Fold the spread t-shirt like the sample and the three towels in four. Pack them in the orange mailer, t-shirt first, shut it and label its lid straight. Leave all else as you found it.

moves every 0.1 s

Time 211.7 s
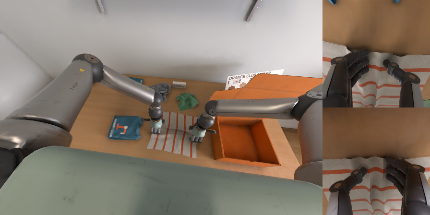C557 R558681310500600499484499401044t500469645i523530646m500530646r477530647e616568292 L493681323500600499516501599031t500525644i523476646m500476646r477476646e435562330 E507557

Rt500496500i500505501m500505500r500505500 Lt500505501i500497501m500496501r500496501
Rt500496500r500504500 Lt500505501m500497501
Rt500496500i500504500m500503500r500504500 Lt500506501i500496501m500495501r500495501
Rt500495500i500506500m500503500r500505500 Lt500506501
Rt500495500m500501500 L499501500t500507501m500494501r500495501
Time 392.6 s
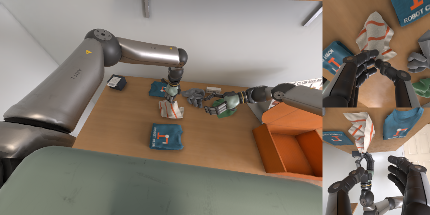C557 R566626337414550511487500401052t500464645i523534647m500534647r477534647e640550259 L518645359500600500573500568000t500506643i523496645m500489647r477496645e456544330 E507557

L499500500
hold
Li500501500r500501500
Lm500508497
Lt500494497
hold
L499499499
hold
L498495498500501500500
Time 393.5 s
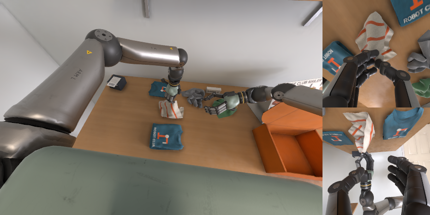C557 R566626337414550511487500401052t500464645i523534647m500534647r477534647e640549259 L518645360500600500574500568000t500506643i523497645m500489647r477496645e456544330 E507557

L497490497500502500500
L496483497500504500500
L494477496500505500500
L493472496500506500500
L492470495500507500500
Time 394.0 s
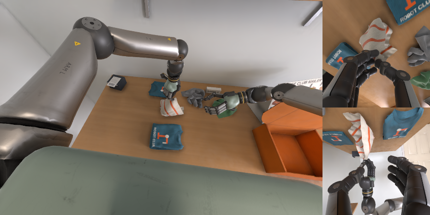C557 R566626337414550511487500401052t500464645i523534647m500534647r477534647e641550259 L516634358500600500579500561000t500506643i523497645m500489647r477496645e453537330 E507557

L492467496500508500500e493473496
L492467496499508500500e496469494
L492468495499508500500e495473494
L492468495500508500500
L492467496500508500500e495475492
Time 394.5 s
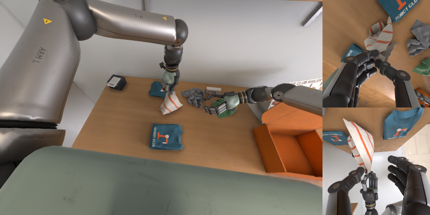C557 R567626337414550511487500401052t500464645i523534647m500534647r477534647e640550259 L512617356500600500588500548000t500506643i523497645m500489647r477496645e448523327 E507557

L492467496500507500500e497472490
L491467496500508500500e496473489
L492468496500510500500
L492467496499510500500
L492467496499510500500
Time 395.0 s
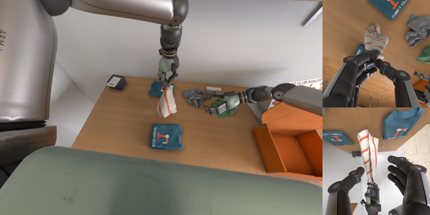C557 R567626337414550511487500401052t500464645i523534647m500534647r477534647e641550259 L509599355500600500595500532000t500506643i523497645m500489647r477496645e444508321 E507557

L492468496500511500500e498478488
L492467496500511500500e500473483
L491467496500510500500e500475483
L492467496500511500500
L492469497500510500500
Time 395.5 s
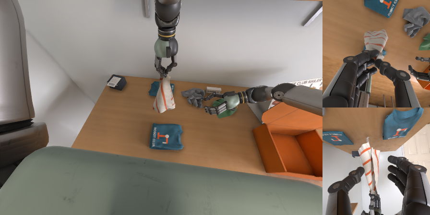C557 R567625337414550511487500401052t500464645i523534647m500534647r477534647e641550259 L505581354500600500599500512000t500506643i523497645m500489647r477496645e441495313 E507557

L492471497500509500500
L493477498500508500500
L495483498500506500500
L497489498
L498494498500501500500
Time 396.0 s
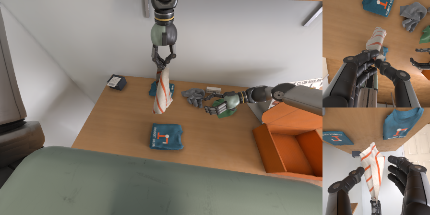C557 R567626337414550511487500401052t500464645i523534647m500534647r477534647e641549259 L503571353500600500600500502000t500506643i523497645m500489647r477496645e441489308 E507557

hold
L498500499
hold
hold
hold
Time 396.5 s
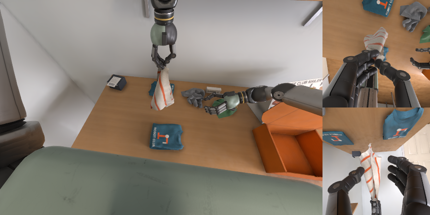C557 R567626337414550511487500401052t500464645i523534647m500534647r477534647e641549259 L503572353500600500600500501000t500506643i523497645m500489647r477496645e440489308 E507557

hold
hold
hold
hold
hold
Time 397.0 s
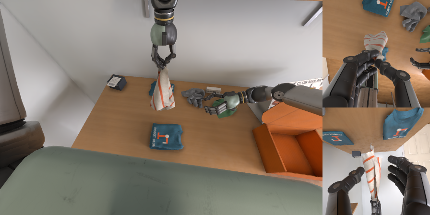C557 R567626337414550511487500401052t500464645i523534647m500534647r477534647e641549259 L503572353500600500600500501000t500506643i523497645m500489647r477496645e440489308 E507557

hold
hold
hold
hold
hold
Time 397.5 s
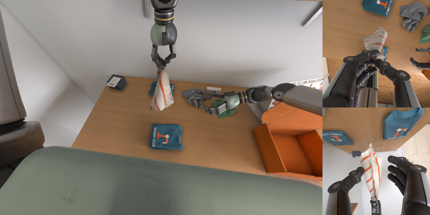C557 R567626337414550511487500401052t500464645i523534647m500534647r477534647e641549259 L503572353500600500600500501000t500506643i523497645m500489647r477496645e440489308 E507557

hold
hold
hold
hold
hold
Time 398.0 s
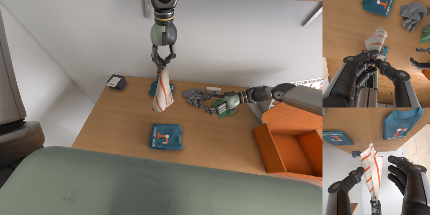C557 R567626337414550511487500401052t500464645i523534647m500534647r477534647e641549259 L503572353500600500600500501000t500506643i523497645m500489647r477496645e440489308 E507557

hold
hold
hold
hold
hold
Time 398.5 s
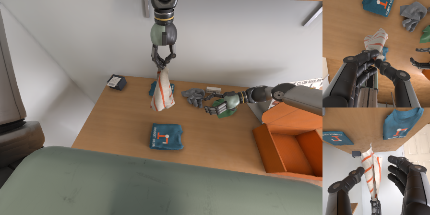C557 R567626337414550511487500401052t500464645i523534647m500534647r477534647e641549259 L503572353500600500600500501000t500506643i523497645m500489647r477496645e440489308 E507557

hold
hold
hold
hold
hold
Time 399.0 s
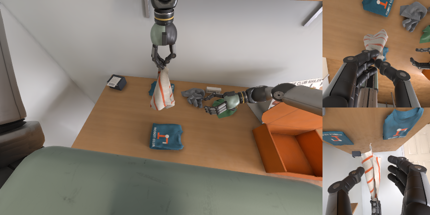C557 R567626337414550511487500401052t500464645i523534647m500534647r477534647e641549259 L503572353500600500600500501000t500506643i523497645m500489647r477496645e440489308 E507557

hold
hold
hold
hold
hold
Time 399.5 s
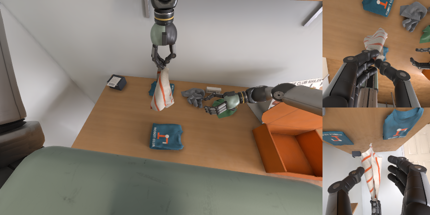C557 R567626337414550511487500401052t500464645i523534647m500534647r477534647e641549259 L503572353500600500600500501000t500506643i523497645m500489647r477496645e440489308 E507557

hold
hold
hold
hold
hold
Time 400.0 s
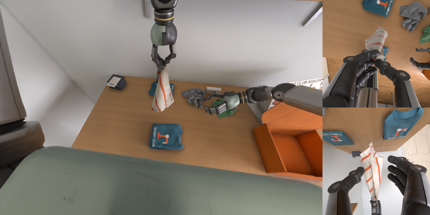C557 R567626337414550511487500401052t500464645i523534647m500534647r477534647e641549259 L503572353500600500600500501000t500506643i523497645m500489647r477496645e440489308 E507557

hold
hold
hold
hold
hold
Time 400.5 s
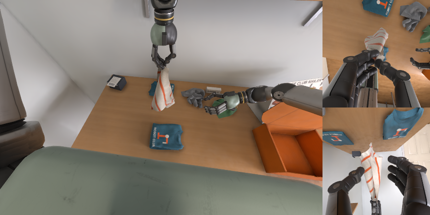C557 R567626337414550511487500401052t500464645i523534647m500534647r477534647e641549259 L503572353500600500600500501000t500506643i523497645m500489647r477496645e440489308 E507557

hold
hold
hold
hold
hold
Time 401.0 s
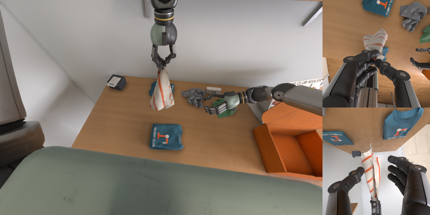C557 R567626337414550511487500401052t500464645i523534647m500534647r477534647e641549259 L503572353500600500600500501000t500506643i523497645m500489647r477496645e440489308 E507557

hold
hold
hold
hold
hold
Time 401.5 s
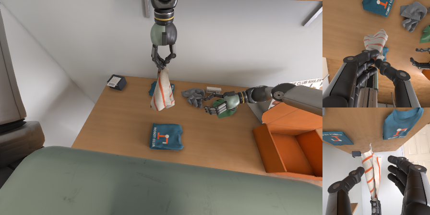C557 R567626337414550511487500401052t500464645i523534647m500534647r477534647e641549259 L503572353500600500600500501000t500506643i523497645m500489647r477496645e440489308 E507557

hold
hold
hold
hold
hold
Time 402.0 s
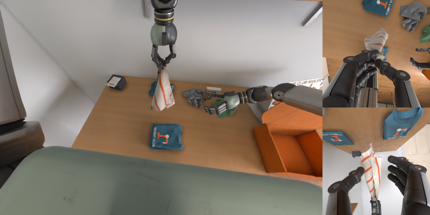C557 R567626337414550511487500401052t500464645i523534647m500534647r477534647e641549259 L503572353500600500600500501000t500506643i523497645m500489647r477496645e440489308 E507557

hold
hold
hold
hold
hold
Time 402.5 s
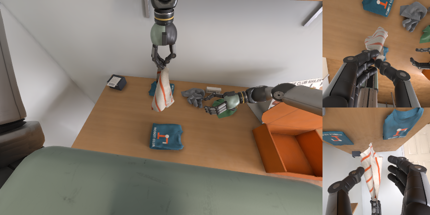C557 R567626337414550511487500401052t500464645i523534647m500534647r477534647e641549259 L503572353500600500600500501000t500506643i523497645m500489647r477496645e440489308 E507557

hold
hold
hold
hold
hold
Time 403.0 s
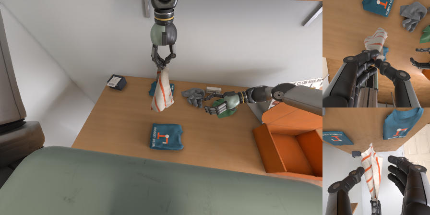C557 R567626337414550511487500401052t500464645i523534647m500534647r477534647e641549259 L503572353500600500600500501000t500506643i523497645m500489647r477496645e440489308 E507557

hold
hold
hold
hold
hold
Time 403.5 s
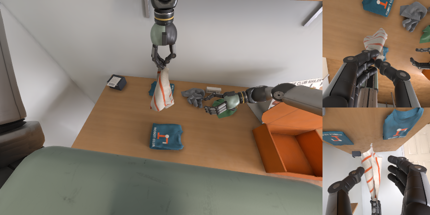C557 R567626337414550511487500401052t500464645i523534647m500534647r477534647e641549259 L503572353500600500600500501000t500506643i523497645m500489647r477496645e440489308 E507557

hold
hold
hold
hold
hold
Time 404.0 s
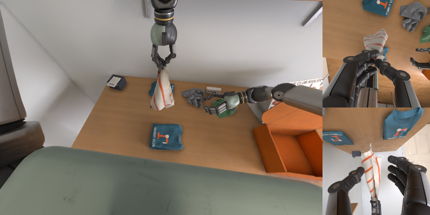C557 R567626337414550511487500401052t500464645i523534647m500534647r477534647e641549259 L503572353500600500600500501000t500506643i523497645m500489647r477496645e440489308 E507557

hold
hold
hold
hold
hold
